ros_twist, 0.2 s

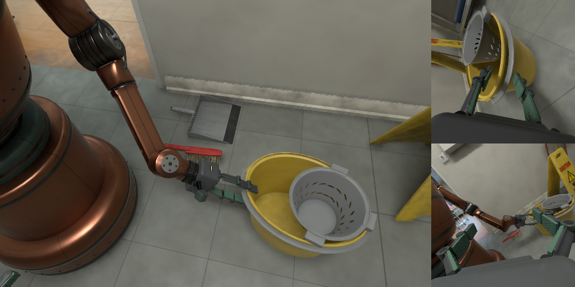R 459 -282 602, 21 97 -7, 93 -22 -29, 138. L 676 81 263, 80 10 -59, -55 -26 -79, 57. Camera 705 -260 1026, -17 54 -82, 97 22 -5

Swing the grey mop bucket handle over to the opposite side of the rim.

right_twist: {linear: {x: 0.000, y: 0.000, z: 0.000}, angular: {x: 0.00, y: 0.00, z: 0.00}}
right_gripper: {position: 0.138}
left_twist: {linear: {x: -0.003, y: 0.006, z: 0.054}, angular: {x: -0.23, y: -0.21, z: 0.07}}
left_gripper: {position: 0.057}
